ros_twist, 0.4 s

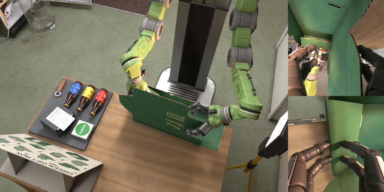R 542 -134 838, 7 18 -98, 6 98 19, 21, tips 19 -18 144, 18 19 144, -18 15 144, -18 -17 144. L 601 124 905, 14 -78 -61, 97 22 -6, 84, tips 18 50 147, 18 -50 147, -18 -50 147, -18 50 147. Base. Camera 1184 131 1910, -52 -20 -83, -35 94 -1

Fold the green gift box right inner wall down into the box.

right_twist: {linear: {x: -0.004, y: 0.002, z: -0.063}, angular: {x: -0.37, y: -0.03, z: 0.01}}
right_gripper: {position: 0.000}
right_thumb: {thumb_x: 0.000, thumb_y: 0.001, thumb_z: -0.001}
right_index: {index_x: 0.000, index_y: -0.001, index_z: 0.001}
right_middle: {middle_x: 0.000, middle_y: -0.003, middle_z: 0.001}
right_ring: {ring_x: 0.000, ring_y: 0.003, ring_z: 0.001}
left_twist: {linear: {x: -0.003, y: 0.000, z: 0.002}, angular: {x: 0.00, y: 0.00, z: 0.00}}
left_gripper: {position: 0.084}
left_thumb: {thumb_x: 0.000, thumb_y: 0.000, thumb_z: 0.000}
left_index: {index_x: 0.000, index_y: 0.000, index_z: 0.000}
left_middle: {middle_x: 0.000, middle_y: 0.000, middle_z: 0.000}
left_ring: {ring_x: 0.000, ring_y: 0.000, ring_z: 0.000}
cmd_vel: {linear: {x: 0.000, y: 0.000}, angular: {z: 0.000}}
